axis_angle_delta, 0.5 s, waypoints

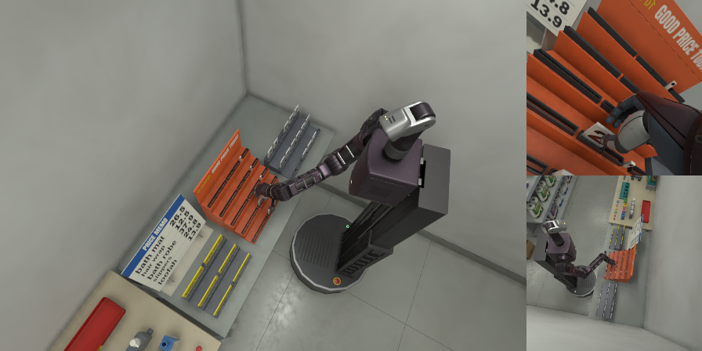R 467 38 139, 8 -1 -100, 96 -26 8, 19, tips 13 22 105, 20 52 106, 5 55 106, -9 35 48, -18 34 43. Base. Camera 278 558 1483, 14 -42 -90, -95 -30 -1

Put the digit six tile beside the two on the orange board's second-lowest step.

position: -1.6 -9.1 3.6; rotation: -0.32 -0.56 0.76 0.4; gripper: 2.7; thumb: 0.0 -0.3 0.0; index: 0.0 0.7 0.0; middle: 0.0 0.5 0.0; ring: 0.0 -0.1 0.6; little: 0.1 0.0 0.6
